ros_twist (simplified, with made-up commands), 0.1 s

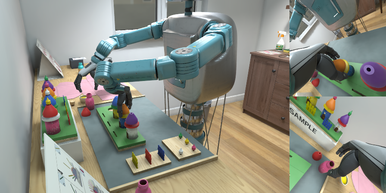R 587 -108 126, 1 1 -100, 100 -2 1, 62, tips 15 8 124, 21 85 125, 4 85 125. L 488 181 109, -3 -3 -100, 69 72 -4, 60, tips 16 -9 125, 22 -84 125, 4 -85 125. Base. Camera 753 1012 520, -37 -85 -37, -92 40 -1

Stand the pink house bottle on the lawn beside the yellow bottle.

right_twist: {linear: {x: 0.000, y: 0.000, z: -0.120}, angular: {x: 0.00, y: 0.00, z: 0.00}}
right_gripper: {position: 0.062}
right_thumb: {thumb_x: 0.000, thumb_y: 0.000, thumb_z: 0.000}
right_index: {index_x: 0.000, index_y: 0.000, index_z: 0.000}
right_middle: {middle_x: 0.000, middle_y: 0.000, middle_z: 0.000}
left_twist: {linear: {x: 0.010, y: 0.003, z: 0.000}, angular: {x: 0.00, y: 0.00, z: 0.00}}
left_gripper: {position: 0.042}
left_thumb: {thumb_x: 0.000, thumb_y: -0.050, thumb_z: 0.000}
left_index: {index_x: 0.000, index_y: 0.050, index_z: 0.000}
left_middle: {middle_x: 0.000, middle_y: 0.050, middle_z: 0.000}
cmd_vel: {linear: {x: 0.000, y: 0.000}, angular: {z: 0.00}}
